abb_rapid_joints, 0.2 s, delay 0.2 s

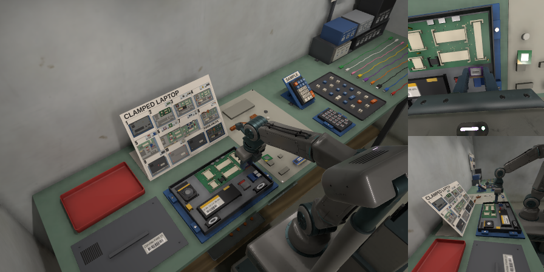R joints 23 -15 33 126 8 61 4, 364 82 75, 11 0 -99, 2 -100 0, 29. Torso joints 296. Base. Camera -131 597 986, 58 -37 -73, -56 -83 -2
MoveAbsJ [23.4,-15.4,32.9,126.1,8.2,60.7,4.2], vmax, fine, tool0;
g_MoveTo 28.7;
Set_torso [295.7];
Set_base [0.0,0.0,0.0];

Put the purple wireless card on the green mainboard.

MoveAbsJ [18.2,-0.1,47.4,113.9,0.9,67.3,26.3], vmax, fine, tool0;
g_MoveTo 0.0;
